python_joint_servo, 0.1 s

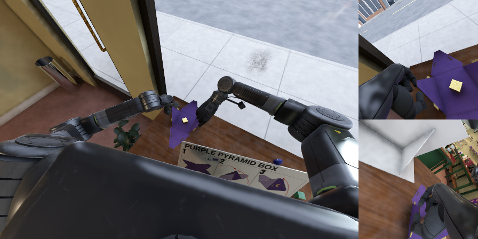R joints 67 22 -89 78 112 -79 -109, 376 -30 92, 2 15 -99, -90 43 5, 8, tips 17 31 106, 18 63 107, 7 44 65, -10 42 58, -21 41 52. L joints 23 44 -48 120 22 -72 60, 404 159 90, -2 -15 -99, -100 1 2, 4, tips 20 -34 105, 18 -62 108, 6 -44 74, -10 -40 66, -22 -39 60. Torso joints 391. Base. Head 15 61. Camera 55 17 664, 46 12 -88, 25 -97 0
right.servo_j([1.175, 0.388, -1.560, 1.356, 1.959, -1.375, -1.894])
right.gripper.move(0.008)
right.move_thumb(0.017, 0.031, 0.106)
right.move_index(0.018, 0.063, 0.107)
right.move_middle(0.007, 0.044, 0.065)
right.move_ring(-0.010, 0.042, 0.058)
right.move_little(-0.021, 0.041, 0.052)
left.servo_j([0.404, 0.775, -0.834, 2.099, 0.378, -1.254, 1.044])
left.gripper.move(0.004)
left.move_thumb(0.020, -0.034, 0.105)
left.move_index(0.018, -0.062, 0.108)
left.move_middle(0.006, -0.044, 0.074)
left.move_ring(-0.010, -0.040, 0.066)
left.move_little(-0.022, -0.039, 0.060)
torso.move(0.391)
base.move(0.000, 0.000, 0.000)
head.move(0.256, 1.070)

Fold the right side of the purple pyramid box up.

right.servo_j([1.149, 0.405, -1.526, 1.400, 1.963, -1.267, -1.751])
right.gripper.move(0.005)
right.move_thumb(0.017, 0.032, 0.105)
right.move_index(0.018, 0.061, 0.106)
right.move_middle(0.007, 0.044, 0.066)
right.move_ring(-0.010, 0.041, 0.060)
right.move_little(-0.021, 0.041, 0.054)
left.servo_j([0.418, 0.795, -0.853, 2.112, 0.442, -1.178, 0.947])
left.gripper.move(0.007)
left.move_thumb(0.018, -0.031, 0.107)
left.move_index(0.018, -0.063, 0.108)
left.move_little(-0.021, -0.039, 0.060)
